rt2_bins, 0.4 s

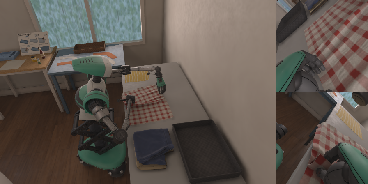R 329 -20 14, 0 4 -100, -1 100 4, 0, tips 17 45 122, 21 57 125, 5 53 124, -13 51 122, -28 52 110. L 639 119 30, 0 -1 -100, -3 100 -1, 45, tips 15 -14 125, 21 -74 125, 4 -75 125, -13 -75 122, -28 -76 109. Base. Camera 318 -1284 1173, 6 78 -62, 99 -13 -6

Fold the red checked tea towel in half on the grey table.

0 128 128 128 128 128 128 255 128 128 128 128 128 128 128 128 128 128 128 128 128 128 128 134 85 132 128 128 135 90 128 131 128 128 122 128 128 122 128 128 123 128 128 122 128 128 128 128
